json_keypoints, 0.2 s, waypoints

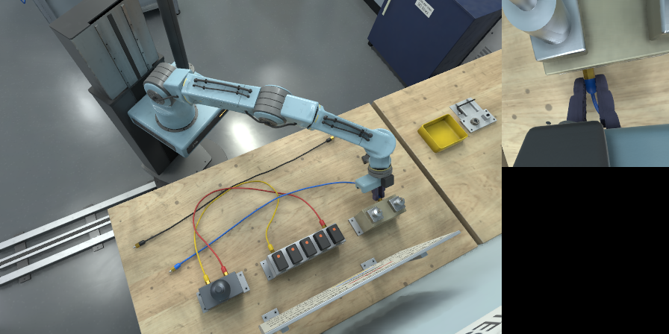R 846 116 59, 50 -29 -82, -50 -87 0, 12. Camera 688 -394 975, -24 35 -91, 82 58 1
{"arm": {"points": [786.8, 150.4, 157.2, 854.4, 129.8, 58.8, 838.2, 101.8, 58.9]}}

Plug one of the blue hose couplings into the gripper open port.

{"arm": {"points": [786.7, 149.5, 157.1, 857.0, 133.6, 58.8, 835.9, 96.7, 58.9]}}
